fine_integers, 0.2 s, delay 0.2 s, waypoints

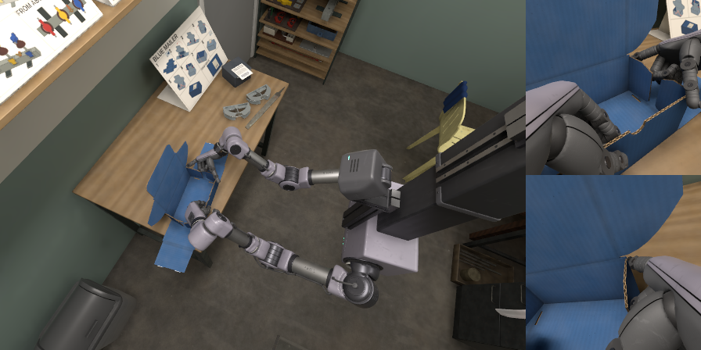R 703 -50 883, -11 80 -59, 97 -5 -25, 96, tips 21 -32 113, 30 141 100, 5 39 63, -11 38 58, -27 36 54. L 641 63 883, -22 -53 -82, -95 29 6, 0, tips 16 -39 124, 21 -55 126, 5 -52 124, -11 -48 121, -29 -51 110. Base. Camera 429 355 1940, 3 -43 -90, -96 -27 10
70306,-4969,88279,-17449,-14545,-6090,9600,2080,-3244,11329,2995,14070,10046,500,3880,6309,-1126,3779,5815,-2688,3632,5404,64054,6304,88271,15559,-20627,4190,0,1579,-3883,12399,2114,-5533,12574,500,-5151,12415,-1081,-4767,12145,-2884,-5079,10958,0,0,0

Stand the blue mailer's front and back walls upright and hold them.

69906,-4745,87781,-17377,-14469,-6009,9600,1959,-3209,11361,2973,13960,10187,500,3949,6382,-1079,3746,5893,-2708,3582,5450,63742,6209,87803,15623,-20570,4132,383,1581,-3589,12345,2169,-5873,12485,500,-5622,12413,-1087,-5177,12106,-2951,-5508,10955,-25,-35,1
